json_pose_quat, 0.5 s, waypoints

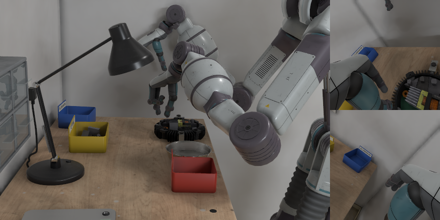R 645 -320 208, 0 0 -100, 99 10 0, 119, tips 21 -14 152, 30 130 154, 6 130 155. L 545 8 106, 1 0 -100, -85 52 0, 8, tips 21 -38 153, 23 -79 155, 8 -54 93. Base. Camera 396 1662 567, 8 -96 -27, -100 -9 3
{"right": {"position": [0.645, -0.320, 0.208], "rotation": [0.001, 0.670, 0.742, -0.001], "gripper": 0.119, "thumb": [0.021, -0.014, 0.152], "index": [0.030, 0.130, 0.154], "middle": [0.006, 0.130, 0.155]}, "left": {"position": [0.545, 0.008, 0.106], "rotation": [0.004, -0.490, 0.872, 0.000], "gripper": 0.008, "thumb": [0.021, -0.038, 0.153], "index": [0.023, -0.079, 0.155], "middle": [0.008, -0.054, 0.093]}, "base": [0.000, 0.000, 0.000]}

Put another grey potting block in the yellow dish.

{"right": {"position": [0.644, -0.321, 0.207]}, "left": {"position": [0.446, -0.066, 0.094], "rotation": [-0.001, -0.241, 0.970, -0.003], "thumb": [0.021, -0.037, 0.153], "index": [0.023, -0.078, 0.154], "middle": [0.008, -0.054, 0.092]}}
